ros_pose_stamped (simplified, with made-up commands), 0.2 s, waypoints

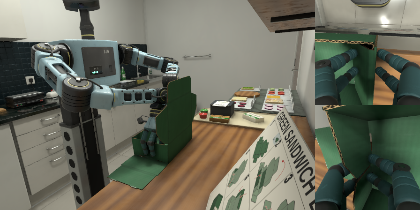R 468 -127 888, 0 -43 -90, 4 90 -43, 0, tips 18 -6 130, 19 8 130, -19 5 127, -19 -9 129. L 429 91 908, 0 -15 -99, -2 99 -15, 32, tips 18 24 130, 19 -25 130, -19 -25 130, -19 23 130. Base. Camera 860 -671 1247, -52 81 -25, 85 53 -6
right_pose: {position: {x: 0.4684, y: -0.1274, z: 0.8884}, orientation: {x: 0.021, y: 0.975, z: -0.221, w: 0.007}}
right_gripper: {position: 0.0000}
right_thumb: {thumb_x: 0.0176, thumb_y: -0.0064, thumb_z: 0.1305}
right_index: {index_x: 0.0186, index_y: 0.0085, index_z: 0.1299}
right_middle: {middle_x: -0.0186, middle_y: 0.0051, middle_z: 0.1266}
right_ring: {ring_x: -0.0186, ring_y: -0.0094, ring_z: 0.1290}
left_pose: {position: {x: 0.4289, y: 0.0911, z: 0.9084}, orientation: {x: 0.009, y: -0.997, z: 0.075, w: 0.001}}
left_gripper: {position: 0.0323}
left_thumb: {thumb_x: 0.0182, thumb_y: 0.0240, thumb_z: 0.1299}
left_index: {index_x: 0.0186, index_y: -0.0246, index_z: 0.1295}
left_middle: {middle_x: -0.0186, middle_y: -0.0248, middle_z: 0.1296}
left_ring: {ring_x: -0.0186, ring_y: 0.0228, ring_z: 0.1296}
base: {forward: 0.0000, left: 0.0000, turn_left: 0.000}

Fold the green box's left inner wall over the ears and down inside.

right_pose: {position: {x: 0.4684, y: -0.1307, z: 0.8864}, orientation: {x: 0.003, y: 0.993, z: -0.115, w: 0.019}}
right_thumb: {thumb_x: 0.0175, thumb_y: 0.0049, thumb_z: 0.1248}
right_index: {index_x: 0.0186, index_y: -0.0048, index_z: 0.1240}
right_middle: {middle_x: -0.0186, middle_y: -0.0050, middle_z: 0.1220}
right_ring: {ring_x: -0.0186, ring_y: 0.0048, ring_z: 0.1226}
left_pose: {position: {x: 0.4288, y: 0.0974, z: 0.8940}, orientation: {x: 0.009, y: -1.000, z: 0.001, w: 0.001}}
left_gripper: {position: 0.0220}
left_thumb: {thumb_x: 0.0182, thumb_y: 0.0199, thumb_z: 0.1299}
left_index: {index_x: 0.0186, index_y: -0.0181, index_z: 0.1298}
left_middle: {middle_x: -0.0186, middle_y: -0.0182, middle_z: 0.1294}
left_ring: {ring_x: -0.0186, ring_y: 0.0172, ring_z: 0.1295}
base: {forward: -0.0001, left: -0.0006, turn_left: 0.000}
